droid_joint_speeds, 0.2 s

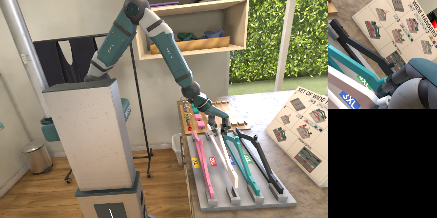R joints 100 35 121 -14 -15, -22 -510 166, -16 0 -99, 4 -100 -1, 8, tips 16 35 125, 21 57 126, 4 57 126. Torso joints 852. Base. Camera -719 -320 603, 92 5 -39, 1 -99 -10

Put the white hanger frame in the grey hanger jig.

[0.02, 0.06, -0.01, -0.04, -0.01, 1.00, 0.000, 0.000, 0.000, 0.000, 0.000, 0.000, 0.000, 0.000, 0.000, 0.000, 0.000, 0.000, 0.00]
